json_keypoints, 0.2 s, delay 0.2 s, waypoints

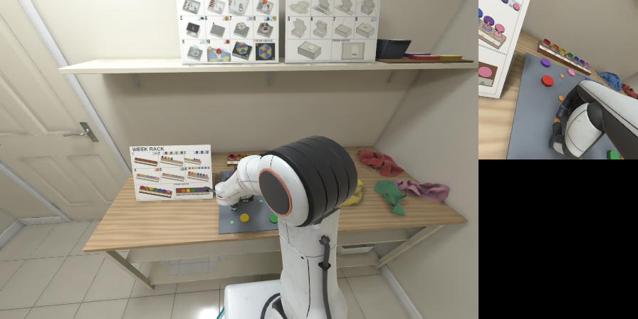R 543 108 9, 1 0 -100, 86 -52 1, 2, tips 24 48 155, 26 80 157, 9 62 98, -14 57 88, -30 57 79. Base. Camera 26 150 736, 77 -7 -63, -9 -100 0
{"arm": {"points": [541.6, 108.0, 128.5, 533.4, 113.2, 8.4, 551.8, 102.0, 8.6], "thumb": [24.3, 48.1, 154.6], "index": [25.8, 80.3, 156.8], "middle": [9.2, 61.6, 98.4], "ring": [-13.8, 57.2, 87.9], "little": [-30.1, 56.5, 79.0]}, "base": [0.0, 0.0, 0.000]}

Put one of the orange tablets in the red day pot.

{"arm": {"points": [542.3, 107.7, 138.7, 534.7, 112.5, 18.6, 551.8, 102.2, 18.8], "thumb": [25.2, 51.6, 153.0], "index": [26.6, 78.2, 155.6], "middle": [9.2, 62.7, 96.5], "ring": [-13.8, 59.2, 85.9], "little": [-29.4, 56.4, 78.9]}, "base": [0.0, -0.1, -0.001]}
